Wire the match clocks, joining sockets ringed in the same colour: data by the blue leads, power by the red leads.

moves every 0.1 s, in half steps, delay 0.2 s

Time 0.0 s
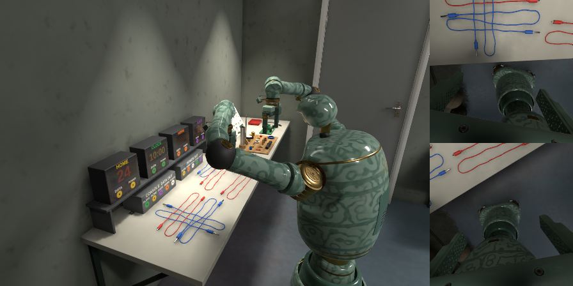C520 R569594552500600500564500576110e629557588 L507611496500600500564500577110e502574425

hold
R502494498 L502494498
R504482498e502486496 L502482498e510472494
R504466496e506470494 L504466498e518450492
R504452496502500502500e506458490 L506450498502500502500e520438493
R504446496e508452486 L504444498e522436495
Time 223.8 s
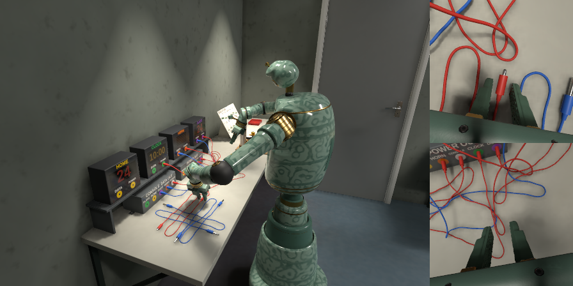C520 R525638629463591517540500592026e585594681 L480688540515593534591500459027e504609463

L500500500500500500474
hold
hold
hold
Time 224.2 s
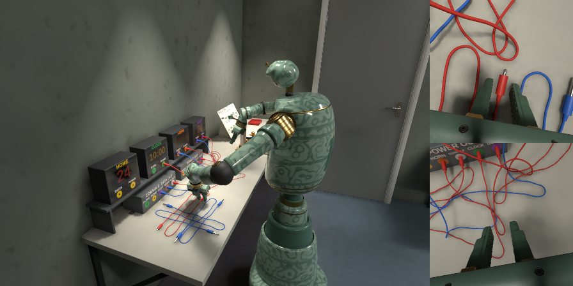C520 R525638629463591517540500592026e585594681 L480688540515593534591500459022e504609463

L500496500
L500490496
L496480492
L494468486
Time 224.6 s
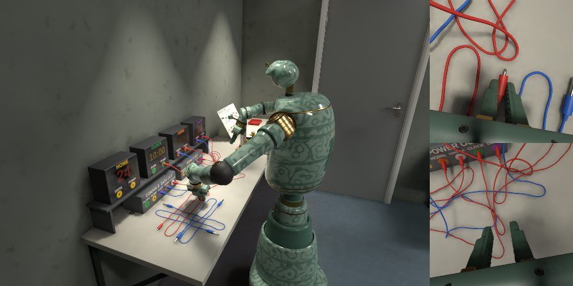C520 R525638629463591517540500592026e585594681 L479688540515593534591500459011e504609463

L492460484
L494458482
L494464486
L496476490
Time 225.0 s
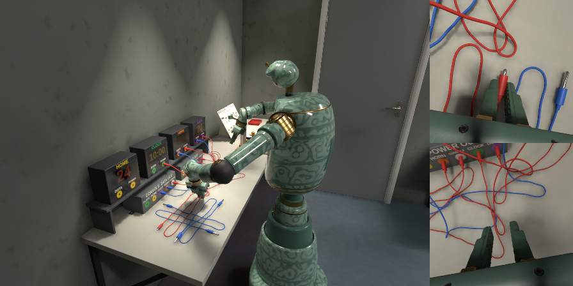C520 R525638629463591517540500592026e585594681 L478682538515593534591500459011e505606460

L498486494
hold
hold
hold
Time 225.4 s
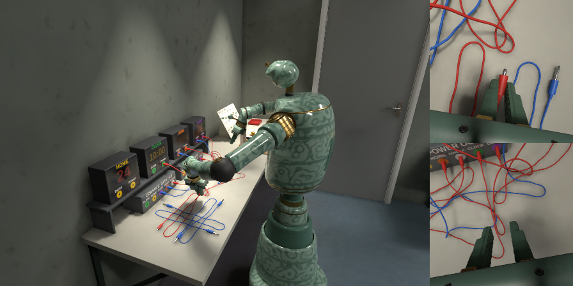C520 R525638629463591517540500592026e585594681 L477677535515593534591500459011e505603458

L498490508500494500500
L495480520500486500500
L491466536500474500500
L489454550498464500500
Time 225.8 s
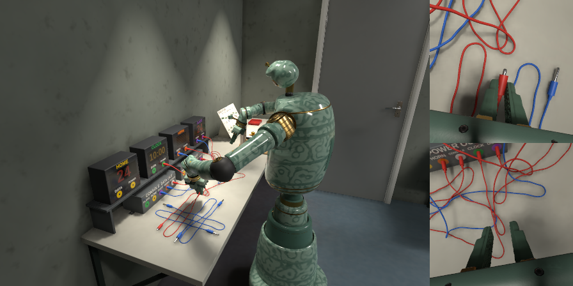C520 R525638629463591517540500592026e585594681 L477675537514593535592500462012e505602458

L488446564498454500500
L488450570500446500500
L490462574500442500500
L494478572500442500500
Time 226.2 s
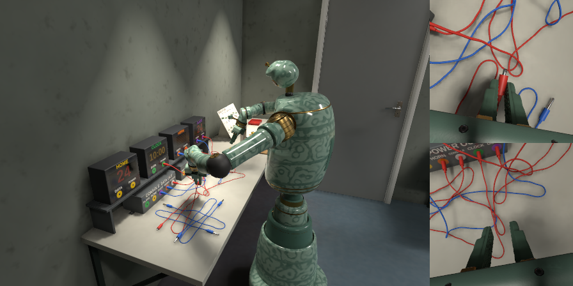C520 R525638629463591517540500592026e585594681 L474667546506593536599500485011e501600462

L498490572500442500500
L500496572500440500500
L498500570500440500500
L496504570500440500500
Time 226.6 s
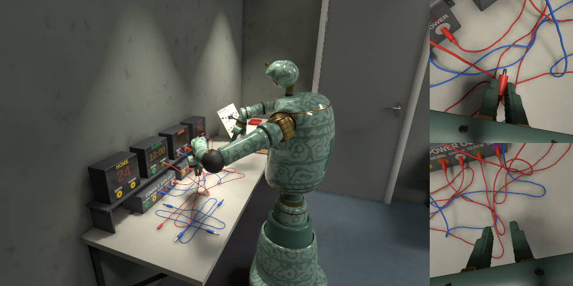C520 R525638629463591517540500592026e584594681 L473661564488593534595500532011e496601473

L492514572500442500500e488508594
L488526574500442500500
L478538573500446500500
L468546571500450500500
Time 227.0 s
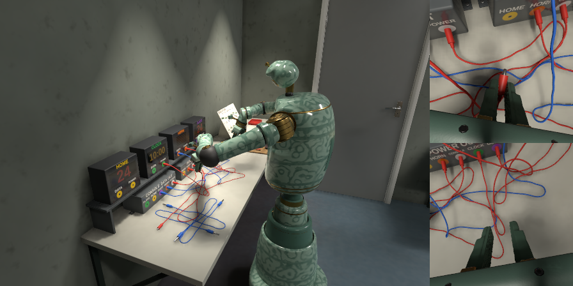C520 R525638629463591517540500592026e584594681 L471664579475593526572500569011e493603491

L460546563500458500500
L457542553500470500500
L459534537502484500500
L465528521502494500500
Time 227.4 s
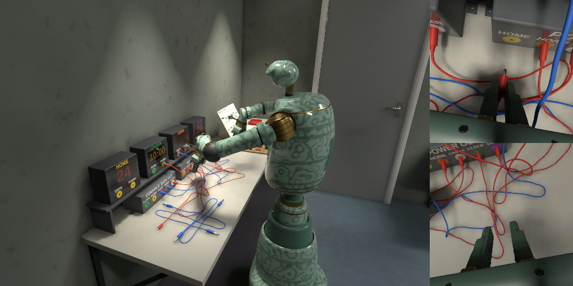C520 R525638629463591517540500592026e585594681 L464673594469594515545501589011e495607513

L476520509
L488514504
L496508502
hold
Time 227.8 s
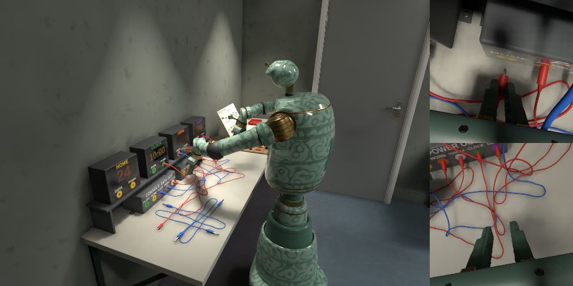C520 R525638629463591517540500592026e585594681 L458679598468594514541500591012e499609524

L500500498500498500500
hold
hold
hold
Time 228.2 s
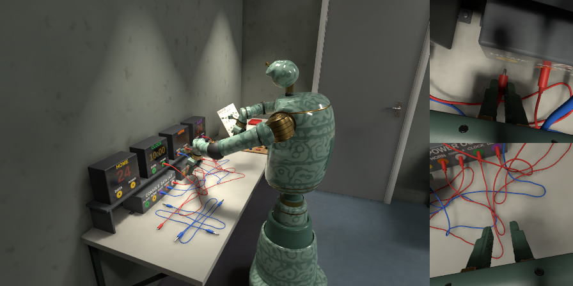C520 R525638629463591517540500592026e585594681 L457680598468594514540500592012e500610525

L498500502502500504500
L496500502504500508500
L494500504
L490498504
L490498504
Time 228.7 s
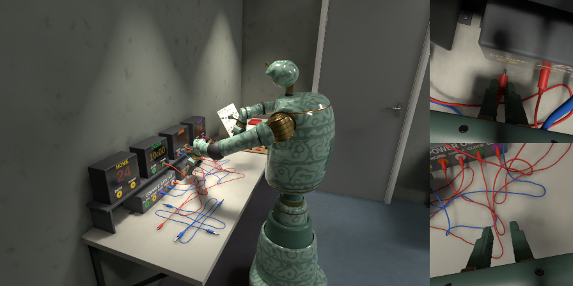C520 R525638629463591517540500592026e585594681 L457680599465593515540500592012e500610524

L490498504
L490498504
L490498504
L490498504
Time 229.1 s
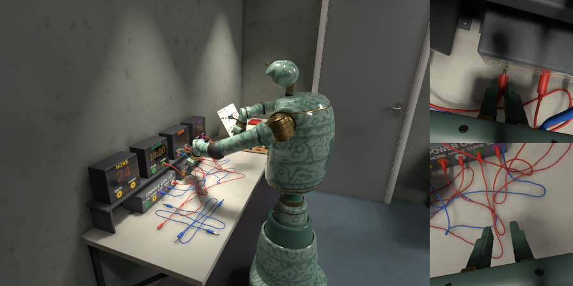C520 R525638629463591517540500592026e585594681 L455680600465592515540500592012e500610526

L488498506
L484498508
L484496506
L482496508
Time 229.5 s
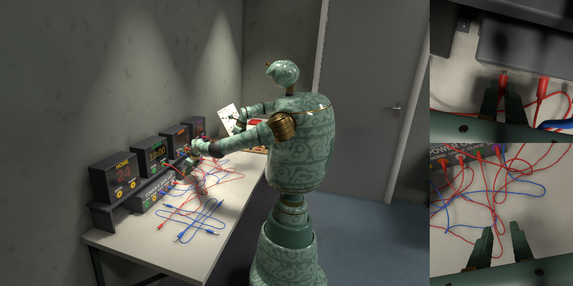C520 R525638629463591517540500592026e585594681 L454680600466593515540500592012e501610528

L478496509
L480496507502500504500
L478496509
L480496507
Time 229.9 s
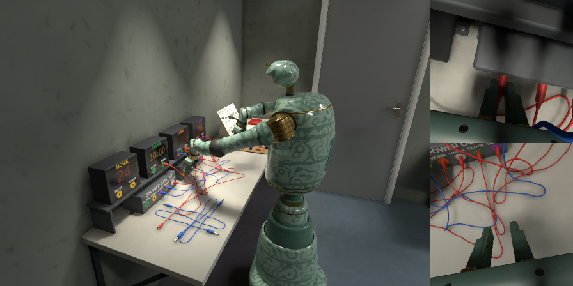C520 R525638629463591517540500592026e585594681 L452680601467593514540500592012e502609531

L484496506
L488496504
L492496502
L494496502
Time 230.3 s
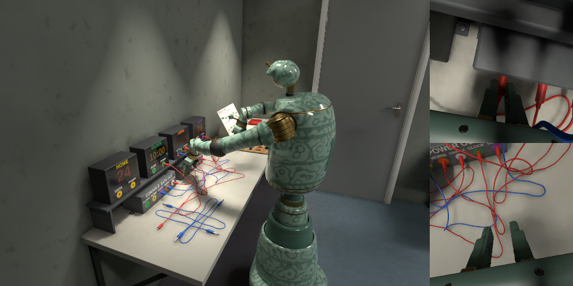C520 R525638629463591517540500592026e585594681 L452680601467593514540500592012e502609531

L498496500
L502496498
L504496498
L506496498
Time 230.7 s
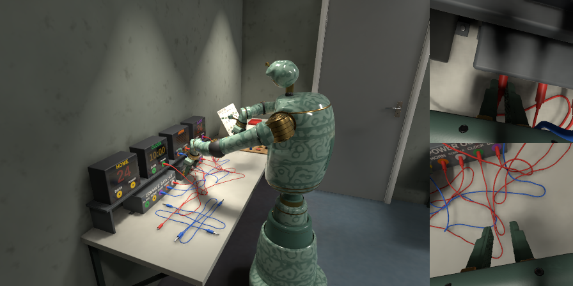C520 R525638629463591517540500592026e585594681 L452680601466593515540500592012e501609530

hold
hold
L502498498500500500515
L500498500
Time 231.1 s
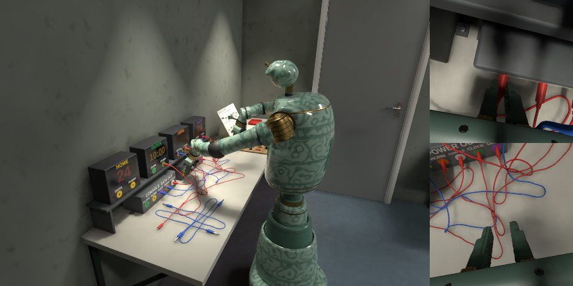C520 R524638629463591516540500592026e585594681 L452680601464592516540500592012e501610528

hold
L502496500
L508486496
L514472490e485486476
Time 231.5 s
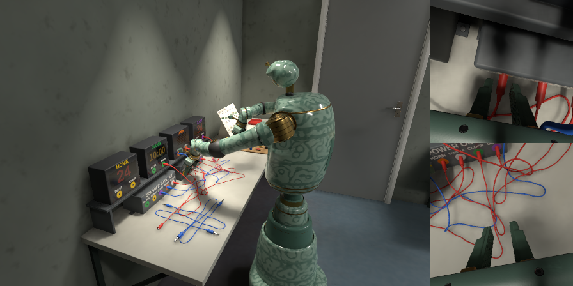C520 R525638629463591517540500592026e585594681 L452680601464592516540500592027e501610529

L523460481e477482461
L529452471
L535452453500502498500
L540452437
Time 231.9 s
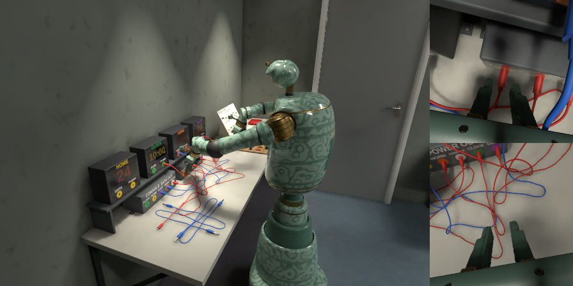C520 R525638629463591516540500592026e585593680 L454676600464592516540500592027e498607524

L542456423498502498500
L540458413
L530464409498502498500
L516472406
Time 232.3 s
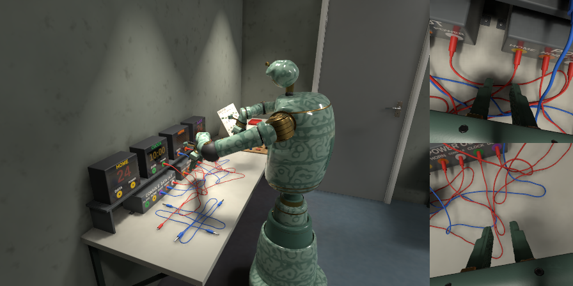C520 R525638629463591516540500592026e585593681 L463664587465592516541500591027e493604506

L497482404500504498500
L479490403
L467494403498502498500e514478412
L461498403498504500500e518476420
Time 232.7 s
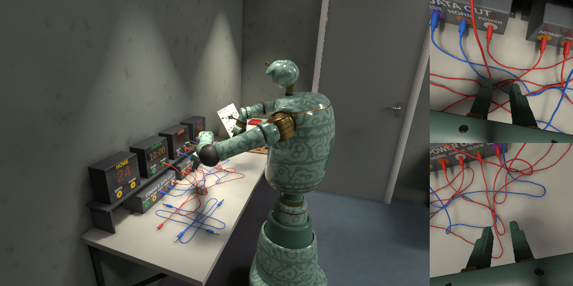C520 R525638629463591516540500592026e585593681 L466658567465592517543500590027e493601486

L459504403
L457510403500502500500
L458520407500504498500
L460530413
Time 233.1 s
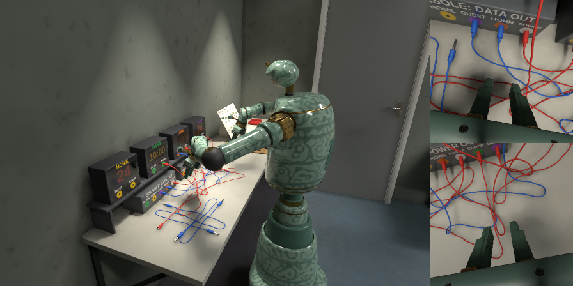C520 R525638629463591516540500592026e585593681 L459658549466592517545500589027e497597468

L466534423500502500500
L472534433
L479526451
L487516472498502500500
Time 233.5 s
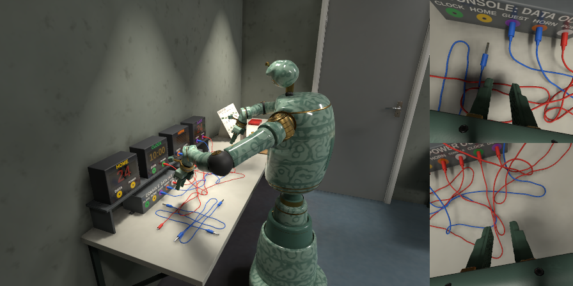C520 R525638629463591516540500592026e585594681 L450664527467593518547499588027e503596456

L494508486
hold
L502498500
hold
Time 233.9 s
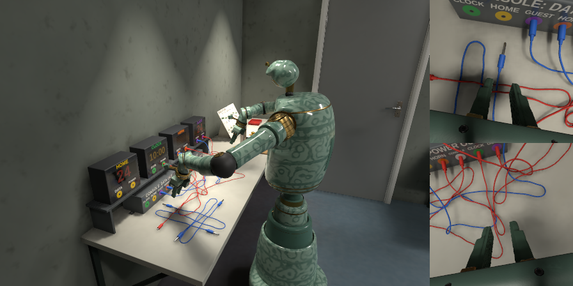C520 R525638629463591517540500592026e585593681 L447668520468593518548500588027e505596454

L500500502
L494508504
L488516506
L476530511
L468542515
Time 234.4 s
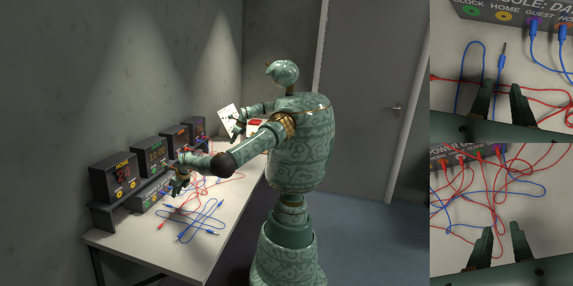C520 R525638629463591517540500592026e585593681 L446669520468593518548500588027e505597454

L466548517
L470548515500500502500
L478542511
L488536506
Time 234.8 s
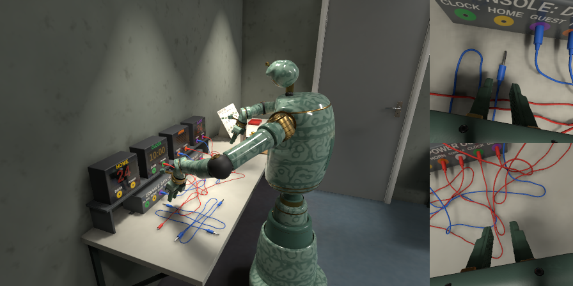C520 R525638629463591517540500592026e585593681 L440677523468593518548500588027e502602461

L496526502
L500516500
L502508500
L502502500
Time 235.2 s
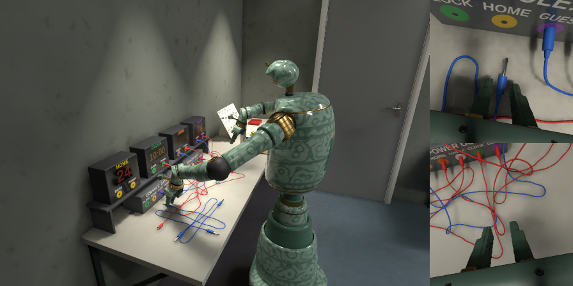C520 R525638629463591517540500592026e585593681 L437685525467593518548500588027e501606467

hold
hold
L500506500
L502514500
hold
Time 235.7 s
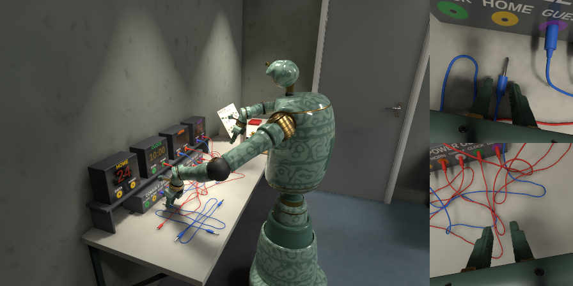C520 R525638629463591517540500592026e585593681 L437686525467593518548500588027e501607467

L500502500
hold
L500500500500500500474
hold
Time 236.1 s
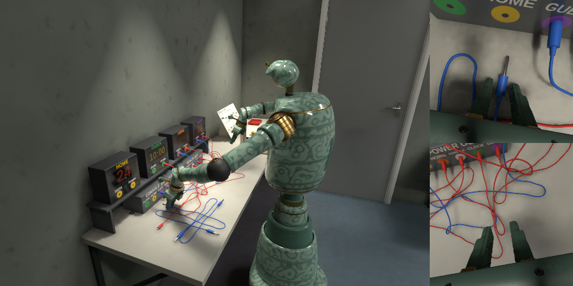C520 R525638629463591517540500592026e585593681 L437688525467593518548500588026e501607468

hold
hold
L500496500
L500490500
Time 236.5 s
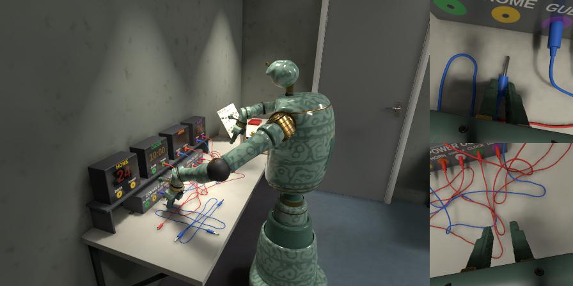C520 R525638629463591517540500592026e585593681 L437688525467593518548500588013e501607468

L500478500
L502466498500498500500
L502456496500494500500e496474484
L498452494500492500500
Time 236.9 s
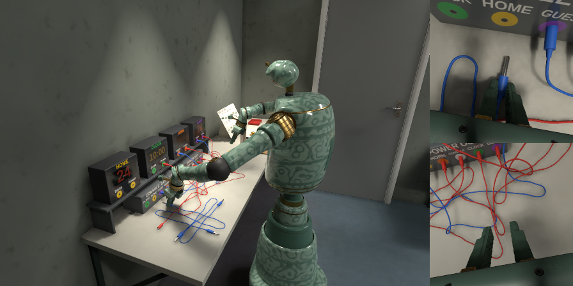C520 R525638629463591517540500592026e585594681 L437685525467593518548500588013e501607467

L490460496500490500500
L482478500500490500500
L476496505500492500500
L472510509
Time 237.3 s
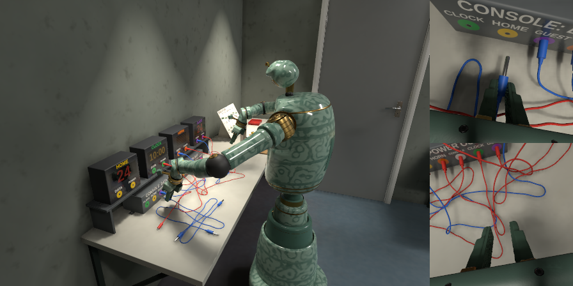C520 R525638629463591517540500592026e585594681 L436677524466593516542500591013e501602464

L478516509
L486514506
L494508502
hold
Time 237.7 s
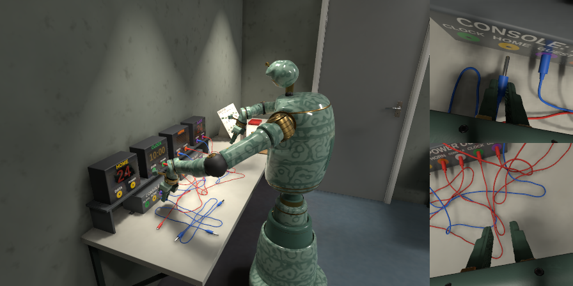C520 R524638629463591517540500592026e585594681 L431679526466593515540500592013e499603469

L500500500
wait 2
L500500500502500502500
L496500500504500508500
L494500500504500508500
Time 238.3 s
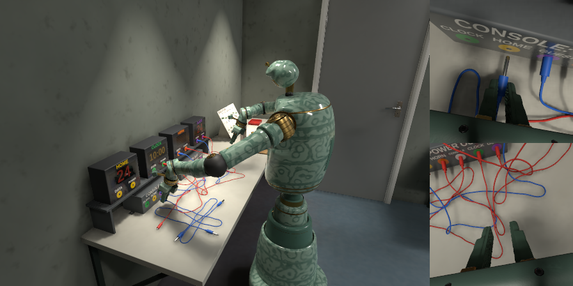C520 R525638629463591517540500592026e585594681 L430680526465593515540500592013e499604471

L492500504504500504500
L492500506
L492498506
L490498504
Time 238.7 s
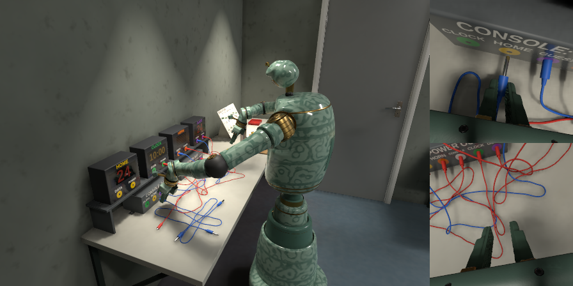C520 R525638629463591517540500592026e585594681 L429680526462591517540500592013e499605470

L490498504
L490498504
L490498504
L490498504500500502500
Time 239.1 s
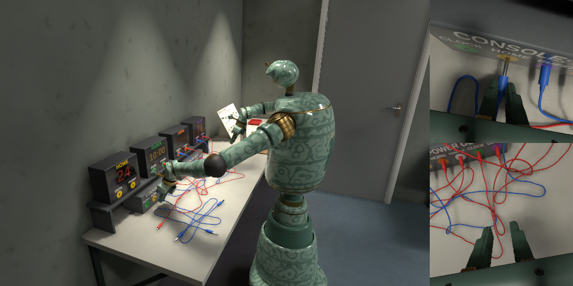C520 R525638629463591517540500592026e585594681 L427680527462591517540499592013e498605472

L492498504
L490498504
L488498506
L486498506
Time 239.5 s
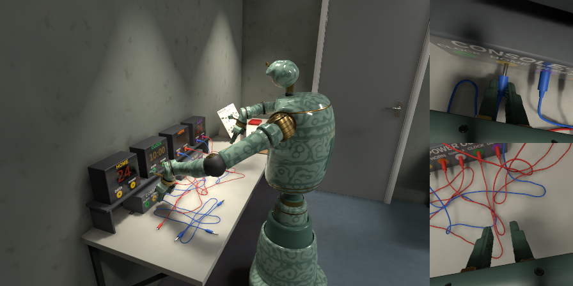C520 R525638629463591517540500592026e585594681 L425680528462591517540500592013e498605474

L488498506
L488498506
L484498508
L482498508
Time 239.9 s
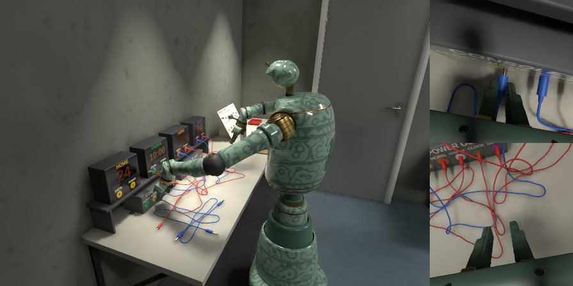C520 R525638629463591517540500592026e585594681 L423680528462591517540500592013e497606476

L480498507
L480498507
L480498507
L482498510
